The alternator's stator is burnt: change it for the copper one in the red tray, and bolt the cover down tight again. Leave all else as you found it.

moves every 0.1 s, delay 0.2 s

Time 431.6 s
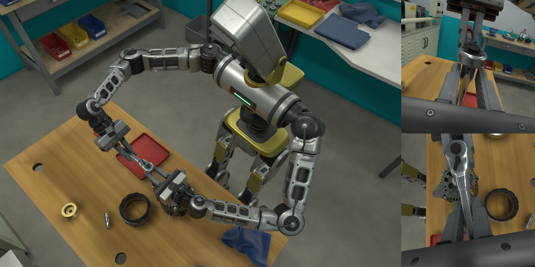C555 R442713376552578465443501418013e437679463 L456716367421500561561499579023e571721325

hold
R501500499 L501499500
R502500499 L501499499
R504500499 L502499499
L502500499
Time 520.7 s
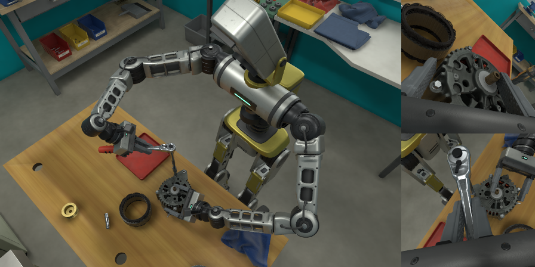C555 R457714386570571501500502400013e438681452 L472763361419533548535461585087e585723324

hold
hold
hold
hold
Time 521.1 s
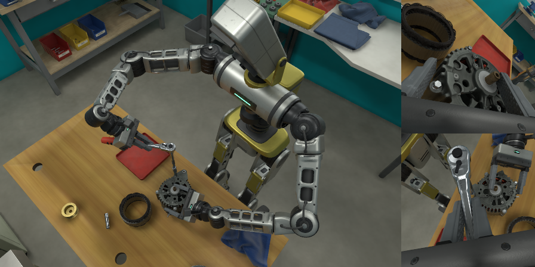C555 R457714388570571492487501401013e437682462 L472763361419533548535461585087e585723324

R500501500500501501500
R501501504501508501500
R502502508501515500500
R502502511500518500500
R503501510500516500500
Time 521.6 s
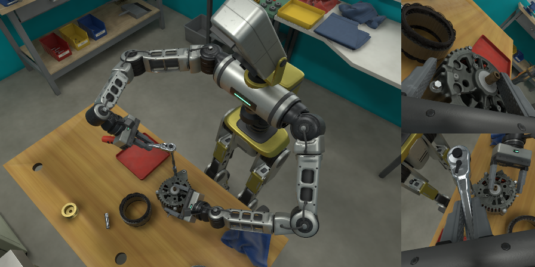C555 R458714388569572490485501401013e437682465 L472763361419533548535461585087e585723324

R502501505501510500500
hold
hold
hold
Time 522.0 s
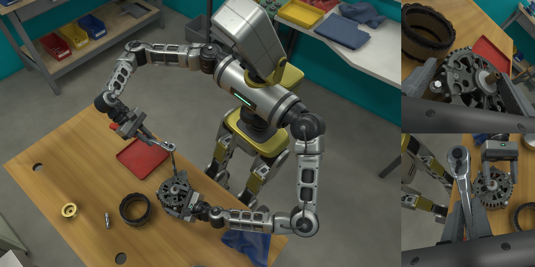C555 R459714393564572473460501408013e438682478 L472763361419533548535461585087e585723324

hold
hold
R502501504500507500500e503496515
R504501508500515500500
R506500510500518500500
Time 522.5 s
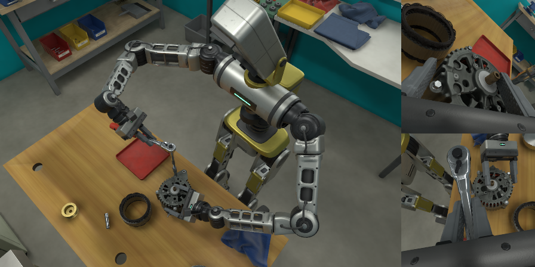C555 R459714393564572473460502408013e438682478 L472763361419533548535461585087e585723324

R505498508501517499500
R503498504501512499500
R500498501501507499500
L501510500
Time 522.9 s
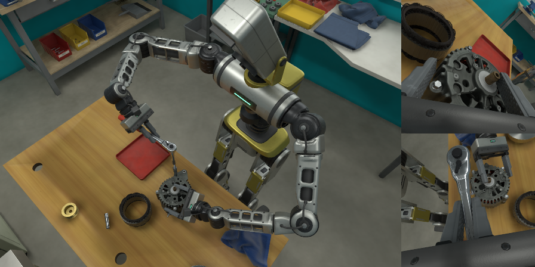C555 R461715397556572459441501419013e441680490 L472763361419533549535461585087e585723325

hold
hold
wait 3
R499500501500505499500
R501501502500508499500
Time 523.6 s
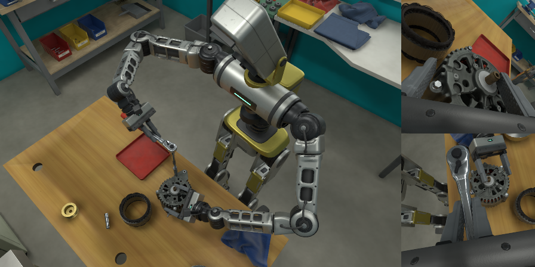C555 R462715397555572458438501421013e441680491 L472763361419532549536461585087e585724325

R502501503500513499500
R503501504501515499500 L502510500505496495500
R502501502501512499500
hold
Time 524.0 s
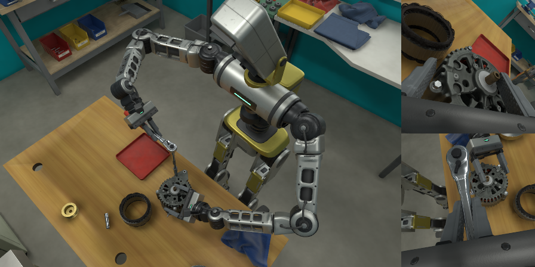C555 R463715398551572453432501427013e443680495 L472763361419532550537461585087e585724325

R499500499
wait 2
R500501501500510500500 L502510500505494494500
R502501502500515500500
R503501503500517500500 L503510499505493494500
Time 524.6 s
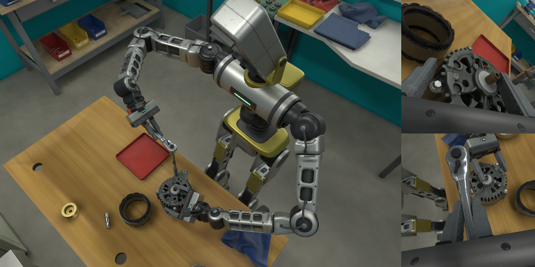C555 R463715399550572451429502430013e444680497 L472763361419532550537462585087e585724325

R502500502500517500500 L503510499505492494500
R501500501500513500500
hold
hold
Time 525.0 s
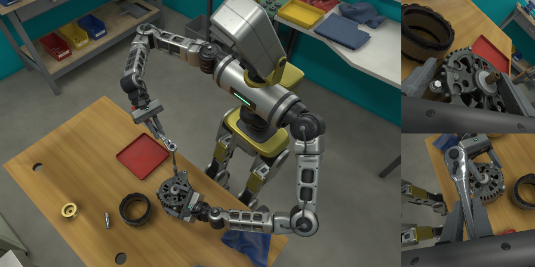C555 R465715400542572445419502441015e447679502 L472763361419532549536462585087e585724325

R499500499
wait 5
R496501497499499500500 L503510500505494494500
R494501495499491500500 L502510500505495494500
R492500494499487500500 L502510500504497494500
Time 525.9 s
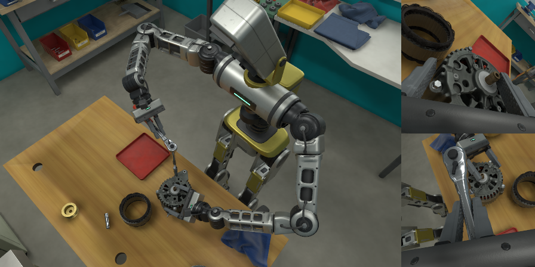C555 R465715400541572444418502443015e447679503 L472763361419532549536462585087e585724325

R492500493500486500500
R493500492500486500500 L502510500505498494500
R494500492500486501500e491500479
R494500492500485501500e491499475
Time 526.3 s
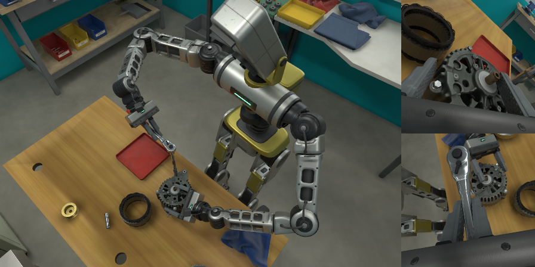C555 R462715398552571453431502428013e443680495 L472763361419532549536462585087e585724325

R493500490500483500500e491501471
R494500489500482500500e492502469
R495500490500483501500e494502471
R497500493500490501500e497500483
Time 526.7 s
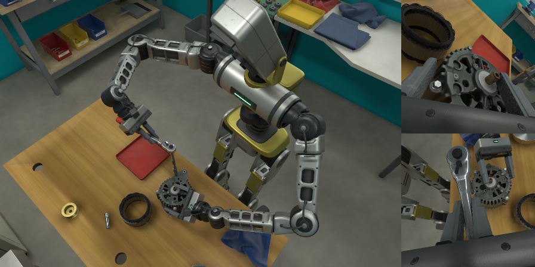C555 R460715395561571466450502413013e439681484 L472763361419532549536462585087e585724325

R498501497500497500500
hold
hold
hold
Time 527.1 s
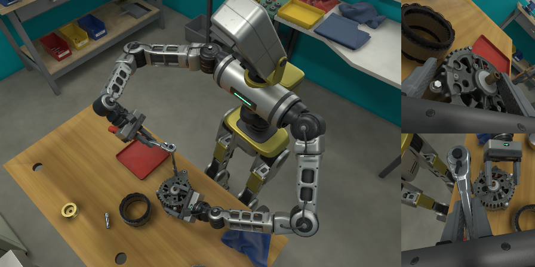C555 R459715392566572477465502406013e437681475 L472763361419532549536462585087e585724325

hold
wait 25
R501499499500500501500
R501498500
R501496500500500501500
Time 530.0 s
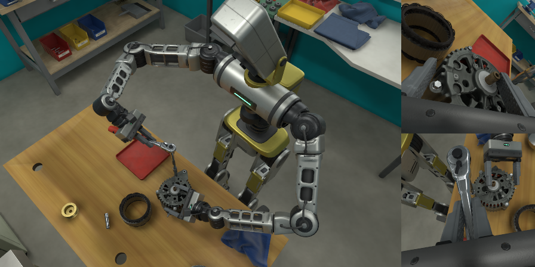C555 R459715392566571477465502406013e437681475 L472763361419532549536462585087e585724325

R500494500
R499494499
hold
hold
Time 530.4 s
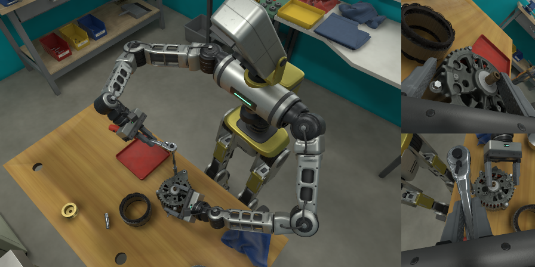C555 R459714392565573477465502406013e437681475 L472763361419532549536462585087e585724325

L501510500505498495500
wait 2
R500494498
R502489495500498500500
R507490488500493500500
R511495481500489499500
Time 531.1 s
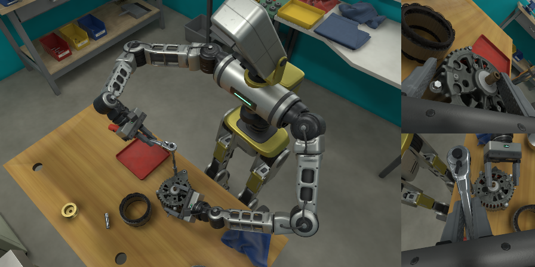C555 R459713392565572477465502406013e437680475 L472763361419533549536462585087e585723325

R515499474499486499500
R517500471499484500500
R518500471500484500500
R518500471500484500500
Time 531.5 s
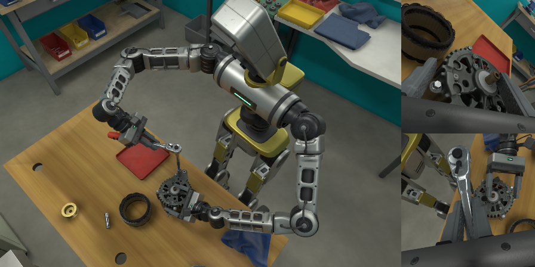C555 R464710385568572487479501402013e437680463 L472763361419533549536462585087e585723325

R517500472500484500500e512495453
R516499473500485500500e515494456
R513499478500488500500e514495464
R509502484500492499500
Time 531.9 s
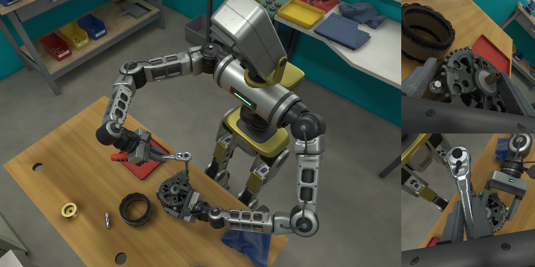C555 R473710372569572504505502400013e440679441 L472763361419533549536462585087e585723325

R503505491499496499500
R500508496
R499506499500500500500
hold
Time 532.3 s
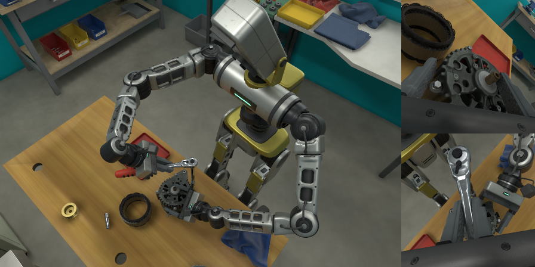C555 R477711365568572513518501402013e445678429 L472763361419533549536462585087e585723324

hold
hold
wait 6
R499500501
R500501502
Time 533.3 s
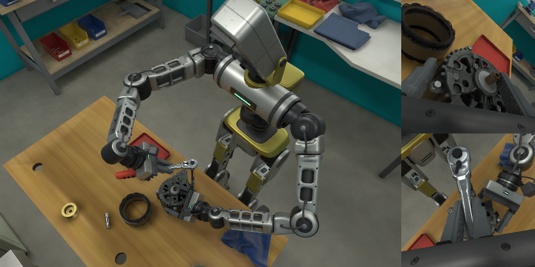C555 R477713365568573513518501402013e446679429 L472763361419533549536462585087e585724324

R499502501
R498502499
hold
R498501498
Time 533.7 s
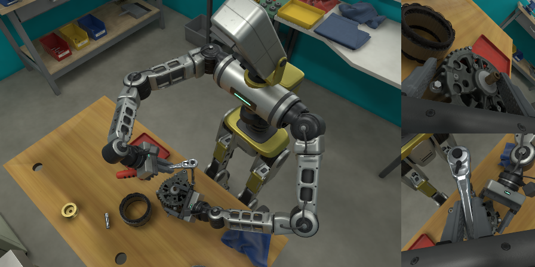C555 R477713366568573513518501402013e445680430 L472763361419533549536462585087e585724324

hold
R498501499
hold
hold
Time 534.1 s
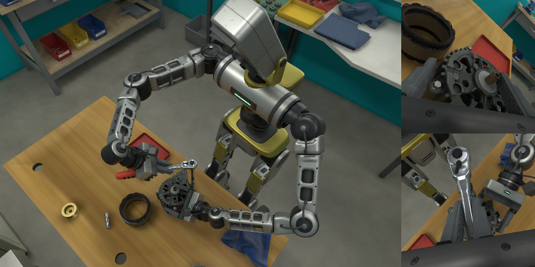C555 R477714365568572513518501402013e445680430 L472763361419533549536462585087e585724324

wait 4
R500500498
R502500498
R502500498
R502500498
R500500498
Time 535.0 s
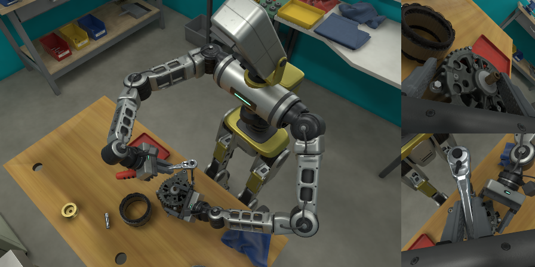C555 R477714365568572514518501402013e446680429 L472763361419533549536462585087e585724324

R499500499
R498500500
R498500500
hold
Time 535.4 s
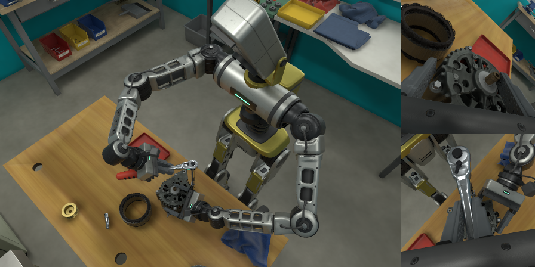C555 R478714365567573513518501402013e446680429 L472763361419533549536462585087e585724324

hold
hold
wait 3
R498501499
R497503499500501499500
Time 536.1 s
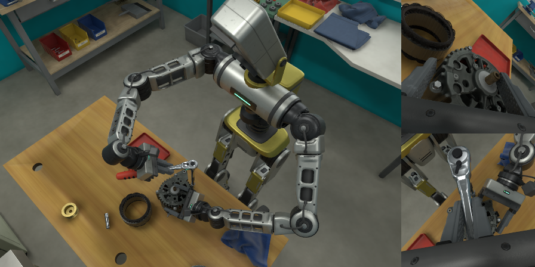C555 R477714365567573513518501402013e445680430 L472763361419533549536462585087e585724324

R497502503500508499500
R497500508500515500500
R498500511500518500500
R498500510500517500500
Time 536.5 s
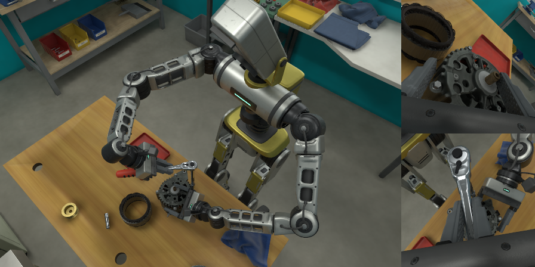C555 R477715366569572508510501401013e444681432 L472763361419533549536462585087e585723324

R499500505501511500500
R499500501501506500500
hold
hold
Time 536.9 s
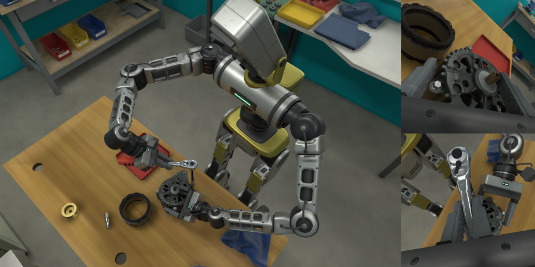C555 R477715370569572496494500400013e440682444 L472763361419533549536462585087e585724324

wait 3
R499500502501510500500 L502510500505497495500
R500501505501514500500
R499501504501512499500
hold
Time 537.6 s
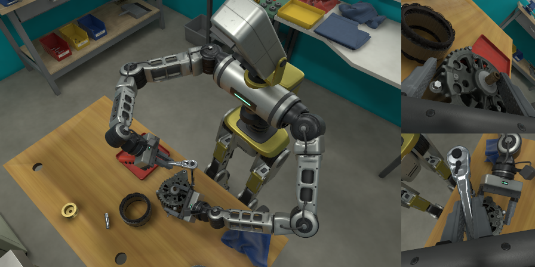C555 R477715370569572494490501400013e439682446 L472763361419533549536462585087e585723324

hold
hold
R500501501501510500500 L502510499505495495500
R500501503501515500500
R500501504500517499500 L503510499505494495500
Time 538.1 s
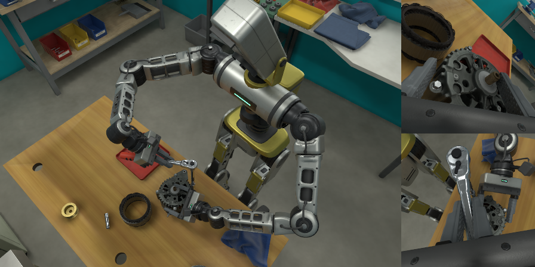C555 R477715371568572489484501401013e438682449 L472763361419532549536462585087e585724324

R501501504500518500500 L503510499505493494500
R501500503500518500500 L503510499505492494500
R501500503500517499500 L503510499505491494500
R500500501500514499500
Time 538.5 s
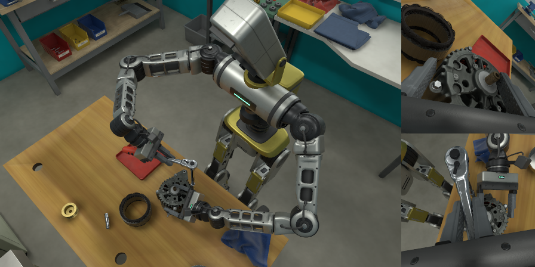C555 R477715373566572480471501404014e437682457 L472763361418532548536462585087e585724325

Re499495513
R499500499
hold
hold
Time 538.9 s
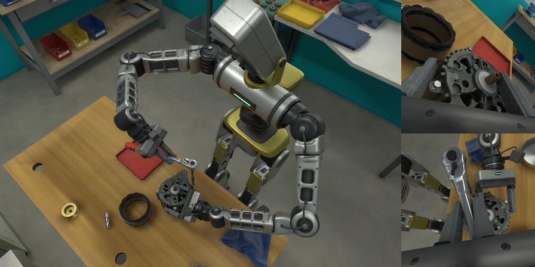C555 R478715375563572473459502409016e437681461 L472763361418531547535462586087e586724325

hold
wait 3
R498501495499499500500 L503510499505494493500
R497500492499491500500 L502510499505496493500
R497500491499487500500 L502510499505497494500
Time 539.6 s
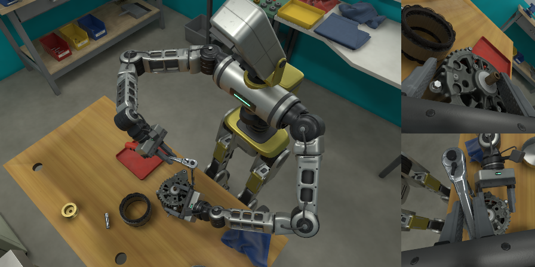C555 R478715375564572474460502409015e437680461 L472763361418531547535462586087e586725325

R497501490499486500500 L502510500505498494500
R498500490500485500500 L501510500505499494500
R498500490500485500500
R499501490500484500500 L501510500505499495500
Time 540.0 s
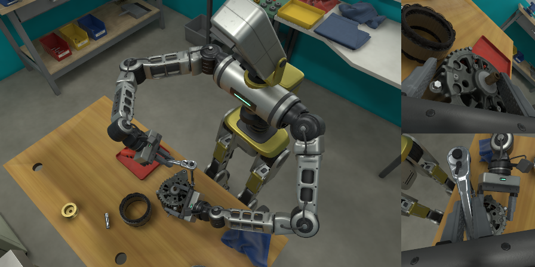C555 R477715371568572488482501402013e438682451 L472763361418532548535462586087e585724324

R499501489499482500500
R500501488500482501500
R500500488500483501500
R500500492500489500500
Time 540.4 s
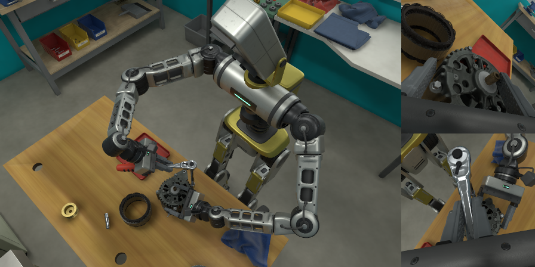C555 R477715367569572506507501400013e442682437 L472763361418533548535462586087e585724324

hold
hold
hold
hold
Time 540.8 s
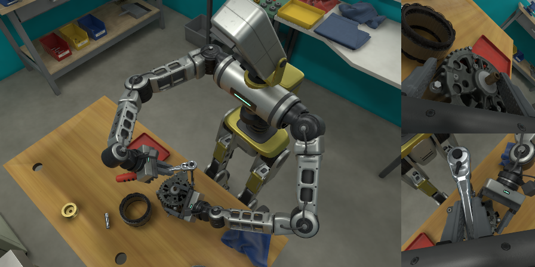C555 R477715365568572515520502402013e446681428 L472763361418533548535462586087e585723324

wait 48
R499499500
R500498500
R499495500
R499493499
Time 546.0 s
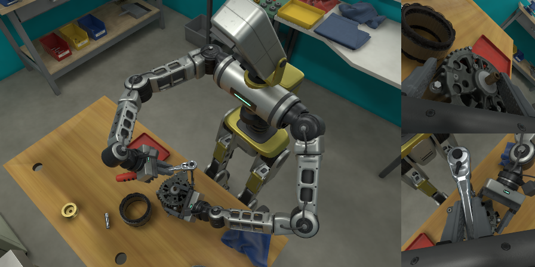C555 R477715365568572515520501402013e446681428 L472763361419533548535462586087e585723324

R499495499
hold
hold
hold
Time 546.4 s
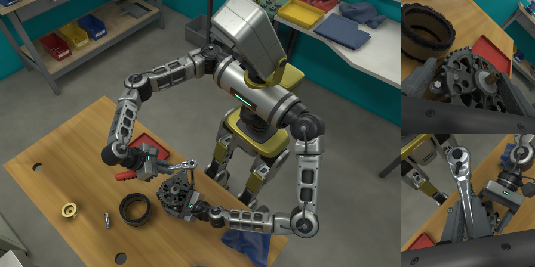C555 R477713365568572515520501402013e446680428 L472763361419533548535462586087e585723324

hold
R500491502 L501507500505499495512
R501481504 L501505500
R502474507501503498500 L499496500
R502472510503505495500 L500493501
R497477511505508492500e493496513 L501494500
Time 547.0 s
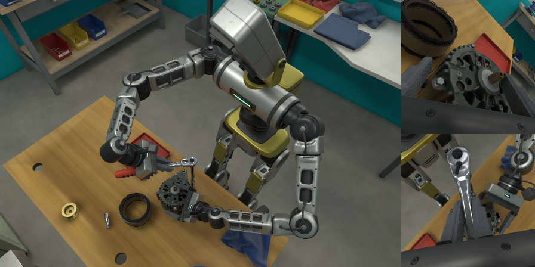C555 R477708366568572514519502402013e446678429 L472764361420534549533458584099e584723323

R494485509507511490500e493499515 L500495499e501496501
R493491508508512489500 L500492500e500494496
R492494508508512488500 L501489500
R491494507507512489500 L502485498501500500500
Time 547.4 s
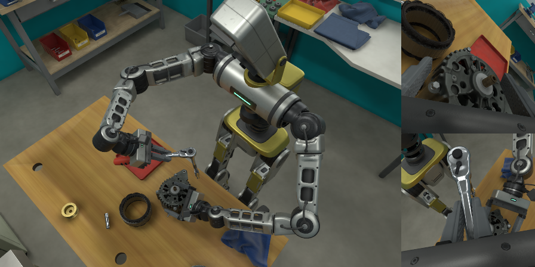C555 R477700370576564511508507401013e443676435 L472761361420534549532457584099e584721323

R491495507507512489500 L505486498502499500500
R491495506507512489500 L509486496503498500500
R491495506508512489500 L513487494504498500500
R491495506508512489500 L519489491507498499500
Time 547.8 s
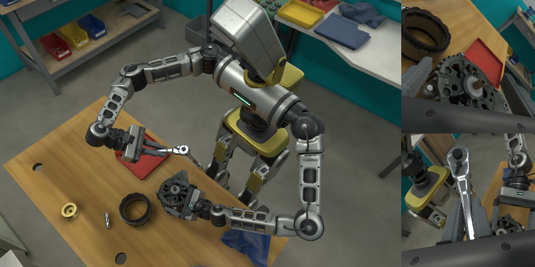C555 R473698373587549502492518402013e440680442 L473756360419534549532455584099e586717320

R491496506507512489500 L525492489509497499500
R492496504507512489500 L527493488510496499500
R492497503508512488500 L528494488510495499500
R492497503508512488500 L526493488511495499500
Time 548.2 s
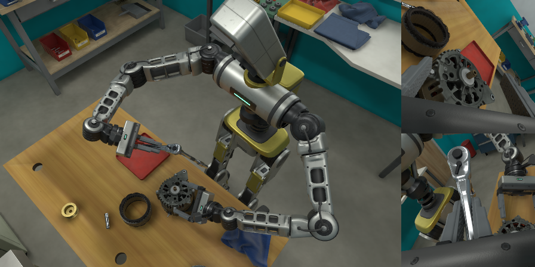C555 R469696375593534489478532408013e438684450 L481751356418530548528447580099e595715320

R492498502507512489500 L524492490511496499500
R493498501507512489500 L520490492511496500500
R494499499507512488500 L516489494511496500500
R494499498507511488500e500502516 L513488496510496499500
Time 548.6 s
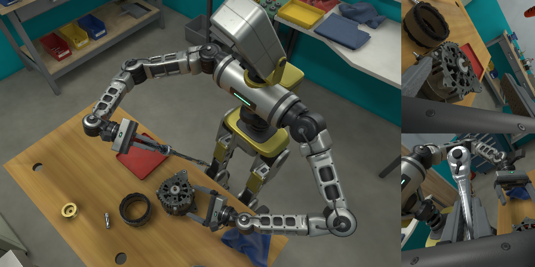C555 R465695376594519473467548419013e438688458 L494747351415523547521433571099e609715323

R494500498507511489500e501502518 L511488496510495499500
R495501497508512489500 L509487498510495499500
R496502496508512488500 L506487500510496499500
R496503494507512488500 L504487500509496499500
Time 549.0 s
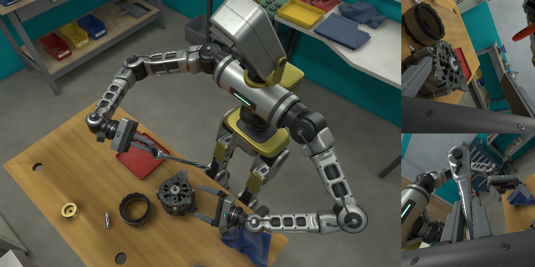C555 R462696375590507457462563432013e438689466 L500742349412517543515422561099e617713325

R496503493507512489500 L503488500508497499500
R497503493507511489500 L503489501507497499500
R497504492507511488500 L502490501507497500500
R498505490507512488500 L500489502508497500500
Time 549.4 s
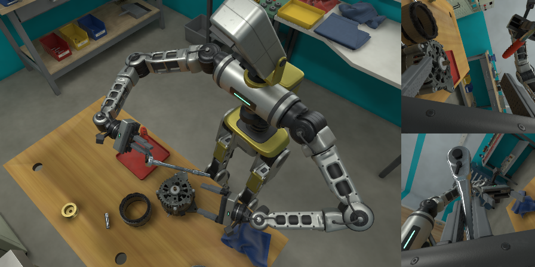C555 R461697373581499441463576447013e438692473 L501737349410513541511415551099e620710326

R498505490507512489500 L499487502509497499500
R499506490508512489500 L498485503509496499500
R499507489508512488500 L497484504510495499500
R499508488507511488500 L495483506510495499500
